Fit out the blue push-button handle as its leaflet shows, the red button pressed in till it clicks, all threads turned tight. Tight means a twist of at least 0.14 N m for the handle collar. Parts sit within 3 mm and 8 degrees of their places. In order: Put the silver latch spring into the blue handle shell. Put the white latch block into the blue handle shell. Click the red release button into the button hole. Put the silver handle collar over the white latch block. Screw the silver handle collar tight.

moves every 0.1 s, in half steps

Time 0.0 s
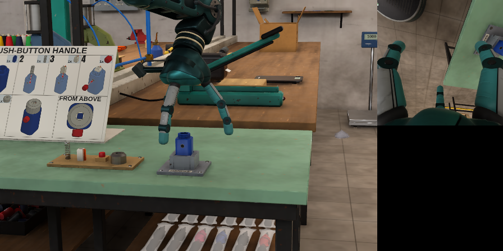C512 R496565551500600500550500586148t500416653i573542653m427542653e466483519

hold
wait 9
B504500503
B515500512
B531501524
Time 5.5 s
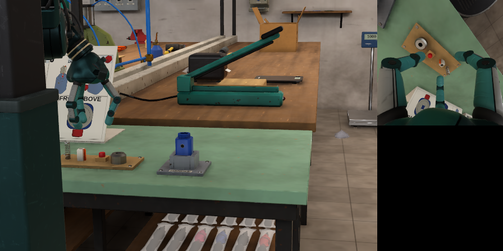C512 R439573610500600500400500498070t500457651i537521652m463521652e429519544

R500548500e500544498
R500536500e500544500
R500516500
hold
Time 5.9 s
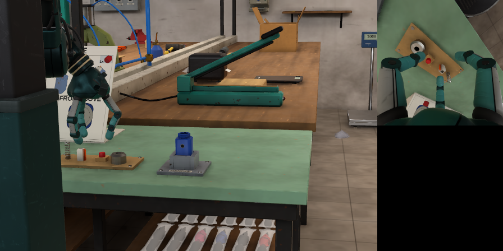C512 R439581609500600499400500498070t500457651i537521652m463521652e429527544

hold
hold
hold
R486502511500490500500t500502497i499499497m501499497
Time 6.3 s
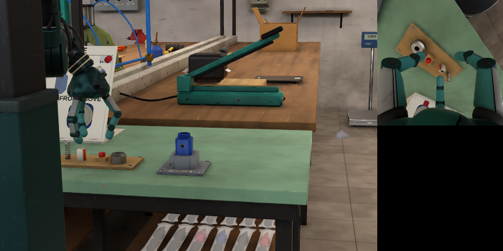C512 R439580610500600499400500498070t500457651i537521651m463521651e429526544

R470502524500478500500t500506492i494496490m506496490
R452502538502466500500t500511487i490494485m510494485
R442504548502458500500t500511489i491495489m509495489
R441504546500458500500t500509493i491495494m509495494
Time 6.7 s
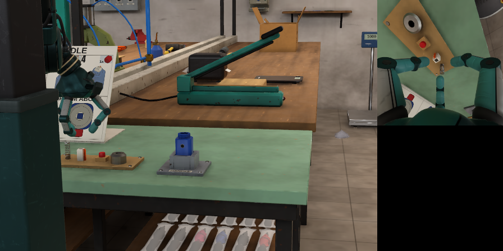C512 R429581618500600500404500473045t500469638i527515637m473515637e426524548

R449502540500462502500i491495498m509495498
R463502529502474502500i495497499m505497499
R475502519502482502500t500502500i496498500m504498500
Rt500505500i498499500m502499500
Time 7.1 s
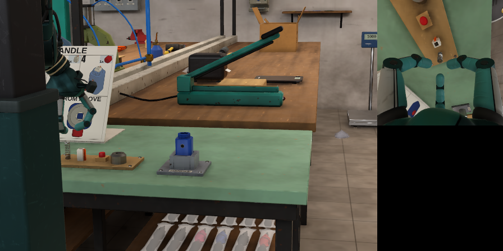C512 R422582623500600500410500456032t500474637i520511636m480511636e423522552

R496500503t500504499i498499499m502499499
R500500500500500500500t500508496i492495495m508495495
Rt500500499i499500500m501500500
Rt500504498i494497497m506497497
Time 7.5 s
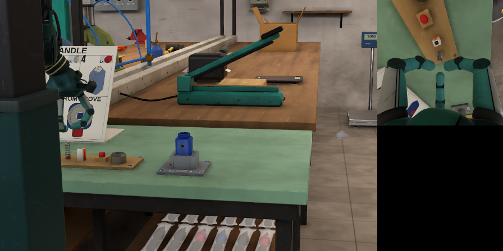C512 R421582624500600500410500456022t500479635i516509634m484509634e423522552

Rt500499502i503502502m497502502
Ri503502502m497502502
hold
hold
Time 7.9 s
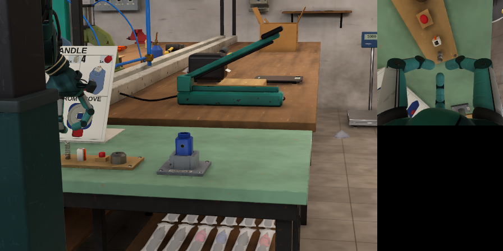C512 R421581624500600500410500456025t500479636i518510636m482510636e423522552

R500516500
R500534500
R500540502
R500536502
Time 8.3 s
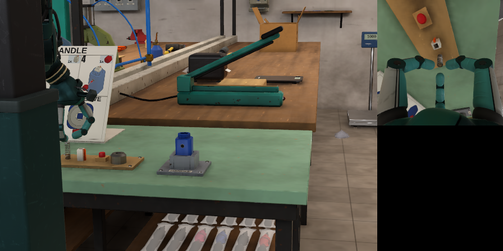C512 R422588624500600500410500456026t500479636i518511636m482511636e422521552

R500530500
R500526498
R500514500500500500500
hold
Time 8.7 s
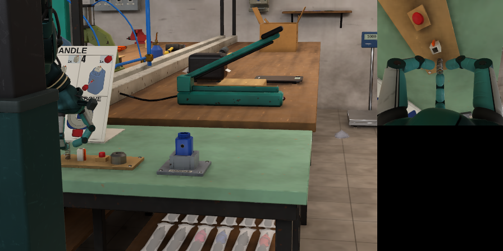C512 R422592624500600500410500456026t500479636i518511636m482511636e422521553

hold
Rt500503500i498499500m502499500
Rt500505500i496498500m504498500
Rt500505500
Rt500504500i496498500m504498500
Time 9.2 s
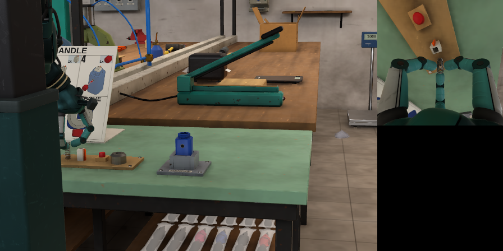C512 R422592624500600500410500456018t500484636i515509636m485509636e422521553

Rt500504500i496498500m504498500
Ri496498500m504498500
Rt500504500i496497500m504497500
Rt500499500i499500499m501499499
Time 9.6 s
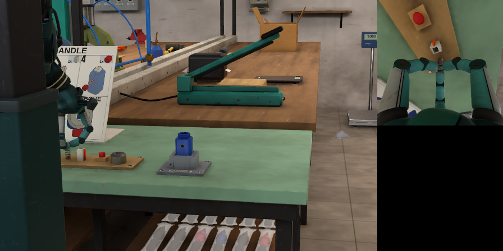C512 R422592624500600500410500456011t500487637i512507637m488507637e422521553

Rt500501498i497498497m503498497
Rt500504497i494496495m506496495
Rt500505496i493496494m507496494
Ri493496495m507496495
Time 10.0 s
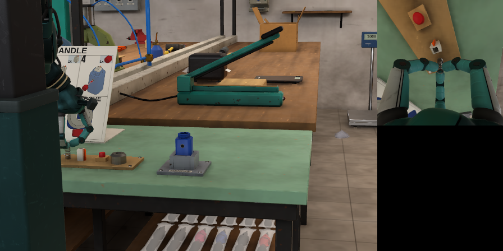C512 R422592624500600500410500456009t500487635i511506635m489506635e422521553

Ri494496496
Rt500504498m506496496
hold
R500496500
R500476500
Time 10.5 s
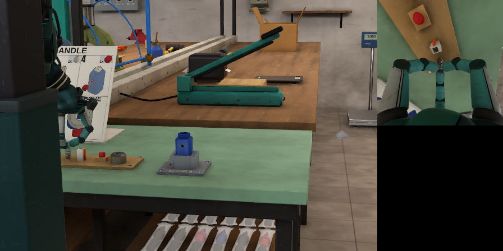C512 R422592624500600500410500456009t500487635i511506635m489506635e422521553

R506452499
R539436489
R577436477
R608450469
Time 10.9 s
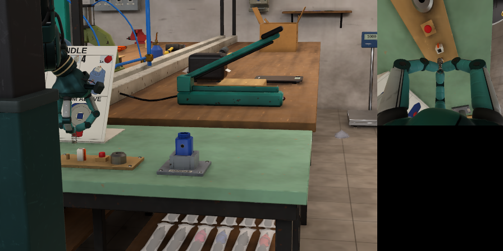C512 R429580622500600500410500456009t500488635i511506635m489506635e426524549

R622462465
R627470464
R627470464
R627470464
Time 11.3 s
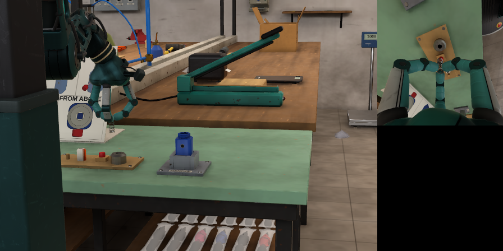C512 R454573614499600500410499456009t500488635i511506635m489506635e435528542

R626472464
R626472464
R624476464
R612486469
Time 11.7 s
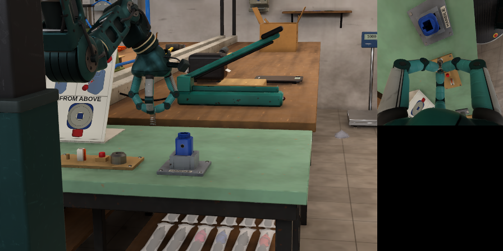C512 R480568607499600500410499456009t500488635i511506635m489506635e444528539

R594496472
R568502481
R542504488
R521504494
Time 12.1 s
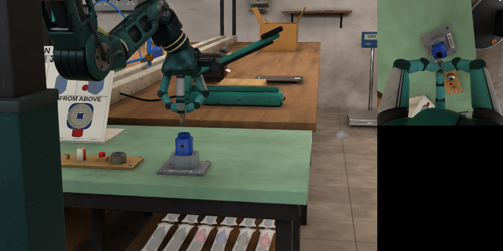C512 R495567602499600500410499456009t500488635i511506635m489506635e449527538

hold
hold
hold
hold
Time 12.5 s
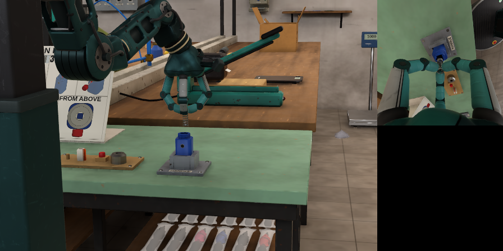C512 R496568602500600500410500456009t500488635i511506635m489506635e450527538

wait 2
R498502500
R498506502
R496510503
R496510503500502500500
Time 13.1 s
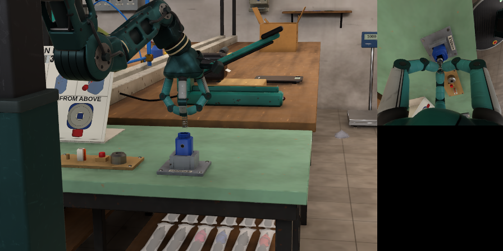C512 R495569602500600500410500456009t500488635i511506635m489506635e449527538

R496512503
R496512503
R496512503
R498510502
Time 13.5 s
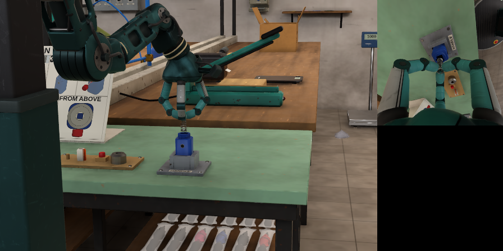C512 R495571603500600500410500457009t500488635i511506635m489506635e449527538

R500512500
R500512498
R500512498i494495496m506495496
R500516500i494495496m505495496
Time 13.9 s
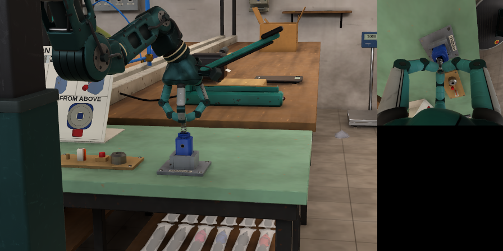C512 R495573603500600500410500457009t500488635i511507635m489506635e449528538

R500500502500500500500i494495496m505496497
R500496500i494495496m505496497
Ri494495496m505496497
Ri494495496m505495496
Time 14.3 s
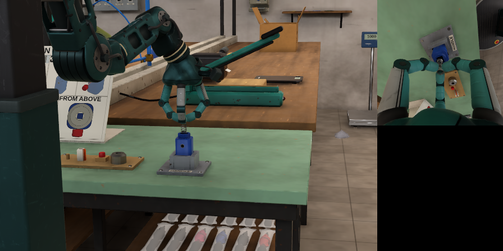C512 R495573603500600500410500457009t500487635i511506636m489506636e449528538

Ri494495496m505495496
Ri494495495m505495496
Ri494495495m505495496
R500502500i494495495m505495496
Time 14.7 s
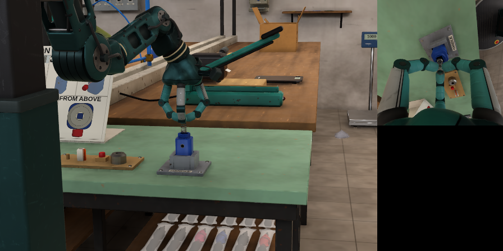C512 R495573603500600500410500457009t500487635i511506636m489506635e449528538

R500504500i495495496m505495496
R500506500i495495496m505495496
R500506500i495495496m505495496
R500504500i495495496m505495496
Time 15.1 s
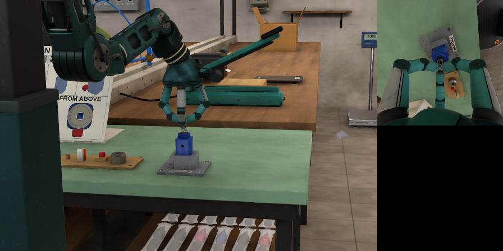C512 R495574603500600500410500457009t500487635i511506636m489506635e449528538

R500504500i495495496m505495496
R500506500i495495496m505495496
R500506500i495495496m505495496
R500504500i495495496m505495496
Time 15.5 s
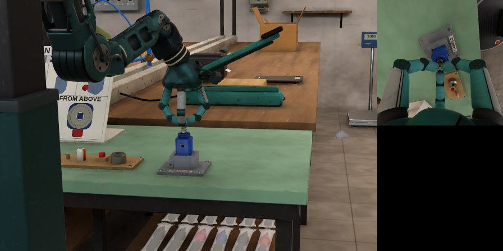C512 R495575603500600500410500457009t500487635i511506636m489506635e448528537

R500504500t500504497i495495496m505495496
R500506500i495495496m505495496
R500506500i495495496m505495496
R500504500i495495495m505495496
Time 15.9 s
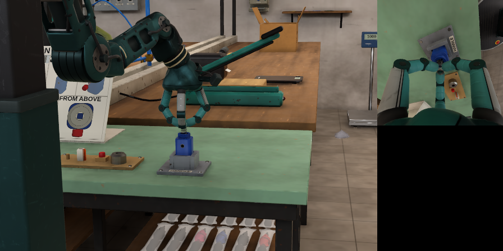C512 R495576603500600500410500457009t500488635i511506636m489506635e448528537

R500504500i495495495m505495496
R500504500i495495496m505495496
R500506500i495495496m505495496
Ri495495496m505495496
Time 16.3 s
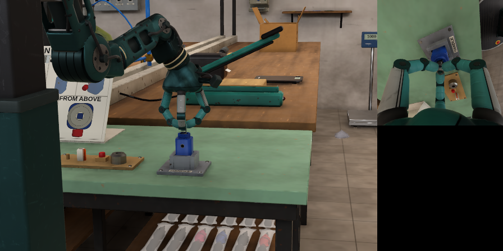C512 R495577603500600500410500457009t500488635i511506635m489506635e448528537

R500506500i495495496m505495496
Ri495495496m505495496
R500506500i495495496m505495496
R500504500i495495496m505495496
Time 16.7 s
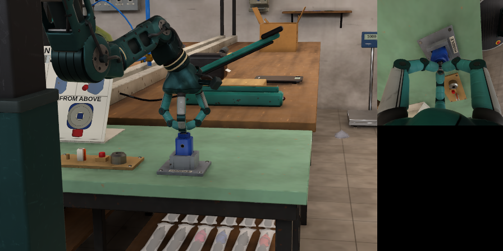C512 R495578603500600500410500457009t500488635i511507635m489506635e448528537

R500506498i495495496m505495496
R500504500i495495496m505495496
R500504500i495495496m505495496
R500504500i495495496m505495496
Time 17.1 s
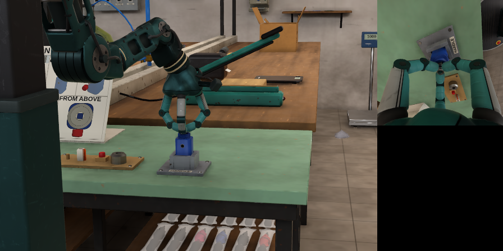C512 R495579603500600500410500457009t500488635i511507635m489506635e448528537

R500506500i495495496m505495496
R500506500i495494496m505495496
R500504500i495494496m505495496
R500504500i495494496m505495496
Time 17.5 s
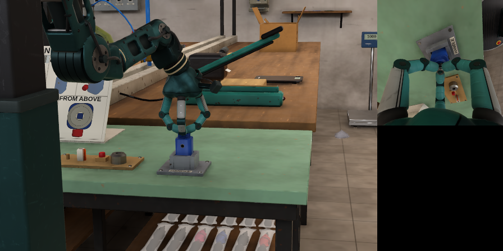C512 R495580603500600500410500457009t500488635i511506635m489506635e448528537

R500506500i495494496m505495496
Ri495494496m505495496
Ri495494496m505495496
Ri495494496m505495496
R502502500i495494497m505495497
Ri495494497m505495497
R500500498i495494496m505495497
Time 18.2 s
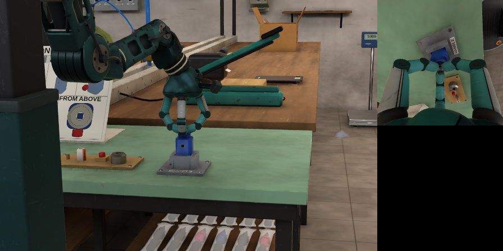C512 R495580603500600500410500457009t500487635i511506635m489506635e448528537

R496498499i495494496m505495496
R498500500i495494496m505495496
R500502502i495494496m505495496
R500504502i495494496m504495496
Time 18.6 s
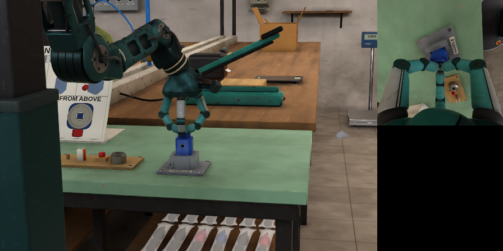C512 R494580603500600500410500457009t500487635i511506635m489506635e448528537

Rt500505497i495494496m504495496
R500504500i495494496m504495497
Ri495494496m504495497
R501502504i495494496m504495497
Ri495494496m504495497
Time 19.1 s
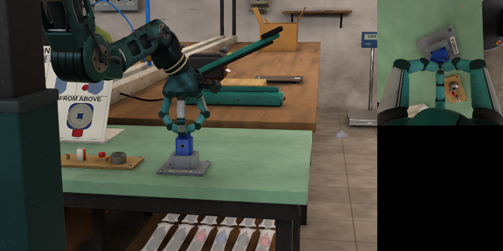C512 R494580603500600500410500457009t500488635i511506635m489506635e448528537

R500500502i495494496m504495497
R502498502i495494496m504495497
R504498501i495494496m504495497
R504502499i495494496m504495496
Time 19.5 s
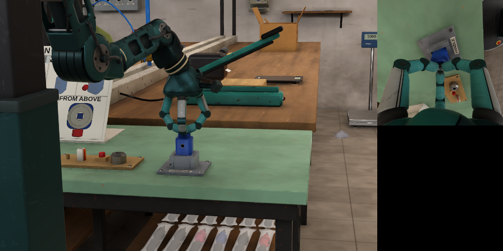C512 R495580603500600500410500457009t500488635i511507635m489506636e448528537

R502504500i495494496m505495496
R500506500i495494496m505495496
Ri495494496m504495497
R498504500i495494496m504495497
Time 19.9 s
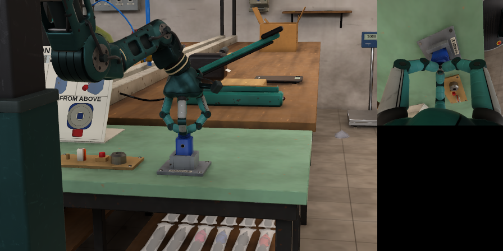C512 R495580603500600500410500457009t500488635i511507635m489506635e449528537

R500502498i495494497m504495497
R499502496i495494497m504495497
Ri495494496m504495497
R497498496i495494496m504495497
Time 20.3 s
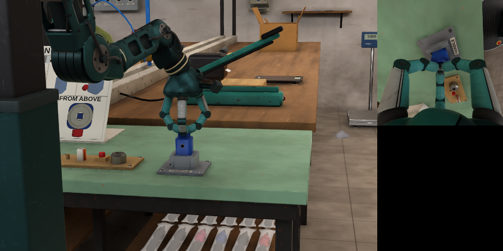C512 R495580603500600500410500457009t500488635i511506635m489506635e448528537

R497500494i495494496m504495497
Ri495494496m504495497
R498498500i495494496m504495496
Ri495494496m504495497
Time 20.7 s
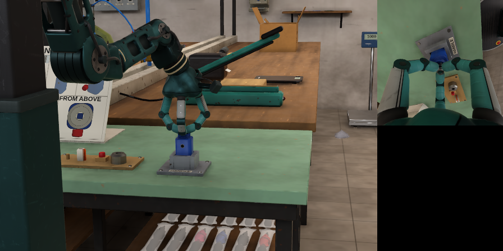C512 R494580602500600500410500457009t500488635i511506636m489506635e448528536

R498500502i495494496m504495497
R500504500i495494496m504495497
R500506500i495494496m504495496
R500506500i495494496m504495496
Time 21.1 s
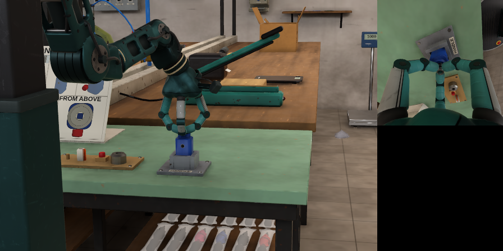C512 R494580603500600501410500457009t500488635i511506635m489506635e448528536

R500506498i495494496m504495497
R500504500i496494497m504495497
R498502502i496494497m504495497
R496502503i496494497m504495497
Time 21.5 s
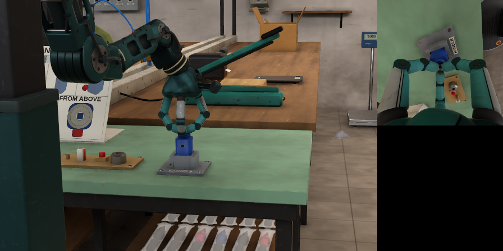C512 R494580603500600500410500457009t500488635i511506635m489506635e448528536

Ri496494497m504495497
R498500502i496494496m504495497
R499500504i496494496m504495497
R499498504i496494497m504495497
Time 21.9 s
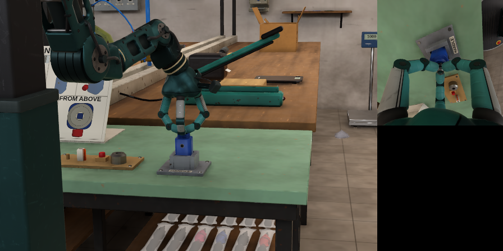C512 R494580603500600500410500457009t500488635i511507635m489506635e448528537

R499498504i495494497m504495497
R501498504i495494497m504495497
R500502502i495494496m504495497
R500504502i495494496m504495497
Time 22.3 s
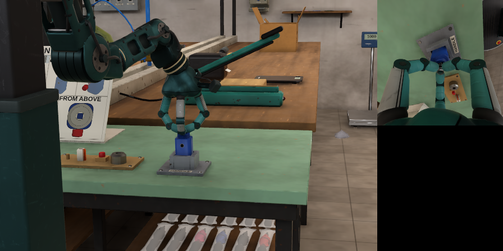C512 R494580603500600500410500457009t500488635i511507636m489507636e448528537

R500506500i495494496m504495497
Ri495494496m504495496
Ri495494496m504495496
R503502504i495494496m504495497
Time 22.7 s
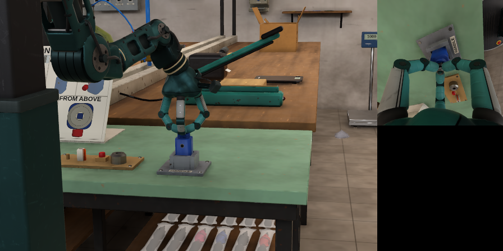C512 R494580603500600500410500457009t500488635i511507635m489506635e448528537

R503500504i495494496m504495497
R502500502i495494496m504495497
R502498502i495494497m504495497
Ri495494496m504495496
R502502500i495494496m504495496
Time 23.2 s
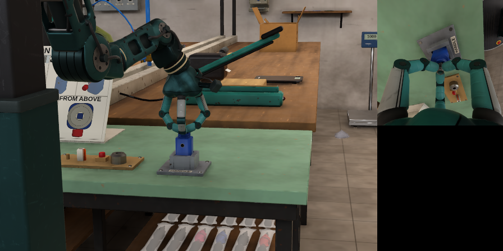C512 R495580604500600500410500457009t500488635i512507636m489506636e448528538

R502504500i495494496m504495497
R500506500t500504497i496494496m503495497
R500506500t500505497i495494496m504495497
Ri495494497m504495497
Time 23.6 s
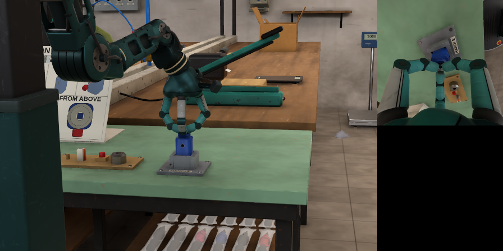C512 R495580603500600500410500457009t500488635i512507635m489506635e448528537

R502504502i495494497m504495497
R504502499i495494497m504495497
R502502498i495494496m504495497
Ri495494496m504495497
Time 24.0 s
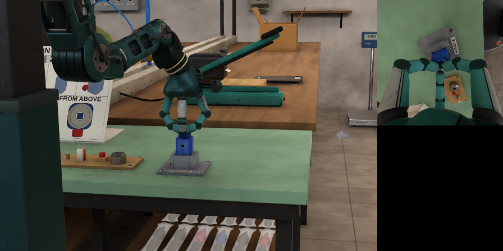C512 R495580603500600500410500457009t500488635i512507635m489506635e448528537

R500504500i495494496m504495497
Ri495494496m504495497
R500506498i495494496m504495497
R502504500i495494496m504495497
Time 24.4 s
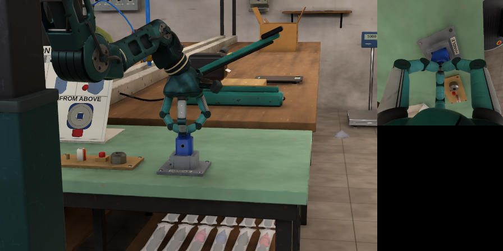C512 R495580603500600501410500457009t500488635i511507635m489506635e448528537

R504502497i495494497m504495497
R502502498i495494497m504495497
R500504498i495494497m504495497
Ri495494496m504495497
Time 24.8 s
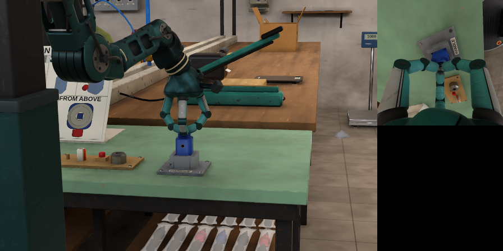C512 R495580603500600501410500457009t500488635i511507635m489506635e449528537

R498506498i495494496m504495497
Ri496494496m504495497
R500504498i496494497m504495497
R499502496498500500500i496494497m504495497
R499502494i496494497m504495497
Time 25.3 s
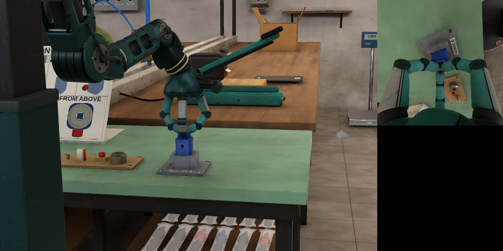C512 R495580603500600500410500457009t500488635i511507635m489506635e448528537

Ri495494497m504495497
R497500496i495494496m504495497
R497500496i495494496m504495497
R498498498i496494496m504495497
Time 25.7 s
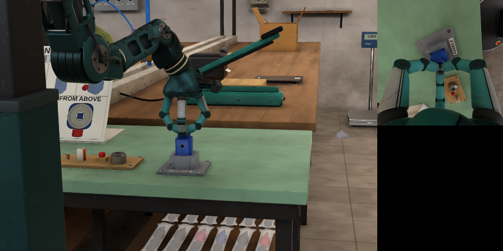C512 R495580602500600500410500457009t500488635i511507636m489506636e448528536

R498498498i496494496m504495497
R498500500i496494496m504495497
R500504500i496494496m504495497
R500506500i496494496m504495497
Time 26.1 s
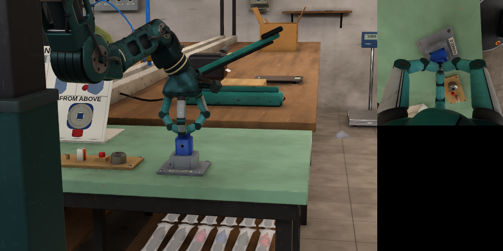C512 R495580602500600500410500457009t500488635i511507635m489506635e448528536

R500506498i496494496m504495497
Ri496494496m504495497
R500504500t500504497i496494496m504495497
R498502498i496494496m504495497
R496502499t500505497i496494496m504495497
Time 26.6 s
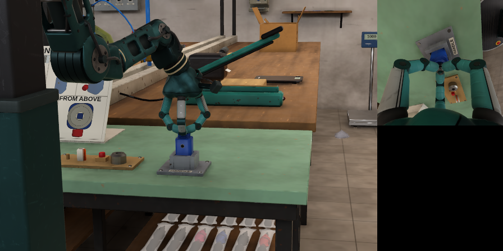C512 R495580602500600500410500457009t500488635i511507635m489506635e448528536

R496500499i496494496m504495497
R496498501i496494496m504495497
R498500500t500504497i496494496m504495497
R498498502t500505497i496494497m504495497
